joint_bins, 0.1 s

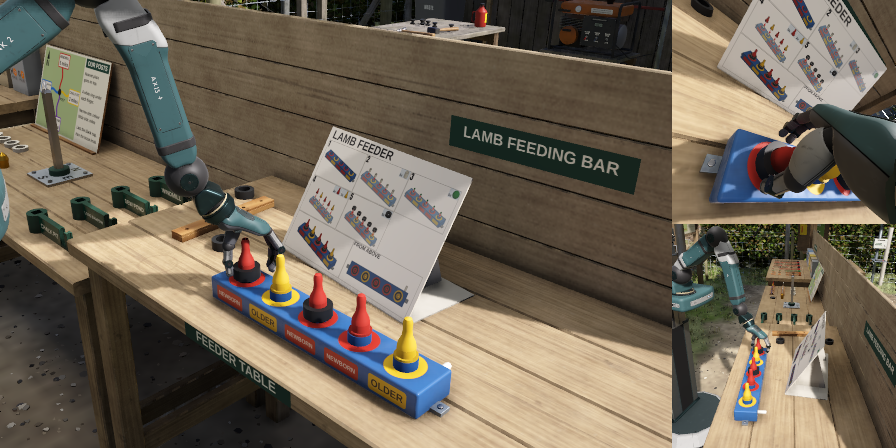R joints 7 46 121 -23 0, 559 -48 74, 0 0 -100, 99 -12 0, 66, tips 12 4 124, 24 85 125, 6 85 125. Torso joints 768. Base. Camera 168 -1169 698, 42 81 -41, 89 -45 1

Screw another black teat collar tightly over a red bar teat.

129 127 132 126 129 162 128 128 128 128 128 128 128 128 128 128 128 128 128
